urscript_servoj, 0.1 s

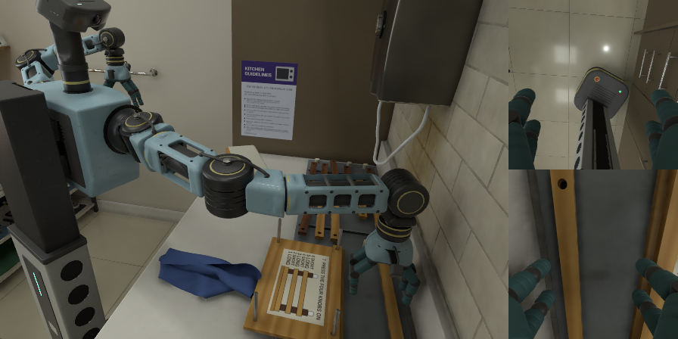R joints 108 103 -102 50 -97 92 13, 205 -768 51, -1 0 -100, -42 91 0, 84, tips 19 -50 131, 19 50 131, -19 50 131, -19 -50 131. L joints 128 74 -95 129 -62 107 -3, 323 259 222, 0 0 -100, 48 -88 0, 112, tips 19 66 131, 19 -66 131, -19 -66 131, -19 66 131. Torso joints 693. Base. Camera -357 -864 563, 72 53 -45, 61 -80 2
servoj([1.8831, 1.7921, -1.7743, 0.8783, -1.6942, 1.6063, 0.2277]) # right
rq_move(62) # right
set_thumb([0.019, -0.050, 0.131]) # right
set_index([0.019, 0.050, 0.131]) # right
set_middle([-0.019, 0.050, 0.131]) # right
set_ring([-0.019, -0.050, 0.131]) # right
servoj([2.2298, 1.3002, -1.6666, 2.2572, -1.0768, 1.8683, -0.0485]) # left
rq_move(0) # left
set_thumb([0.019, 0.066, 0.131]) # left
set_index([0.019, -0.066, 0.131]) # left
set_middle([-0.019, -0.066, 0.131]) # left
set_ring([-0.019, 0.066, 0.131]) # left
set_torso([0.693])
set_base([0.000, 0.000, 0.0000])

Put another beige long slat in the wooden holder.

servoj([1.9131, 1.7688, -1.8660, 0.8950, -1.6444, 1.5610, 0.2728]) # right
rq_move(61) # right
set_index([0.019, 0.051, 0.131]) # right
set_middle([-0.019, 0.051, 0.131]) # right
set_ring([-0.019, -0.051, 0.131]) # right
servoj([2.2292, 1.3010, -1.6672, 2.2586, -1.0776, 1.8673, -0.0482]) # left
set_base([0.000, 0.000, 0.0001])
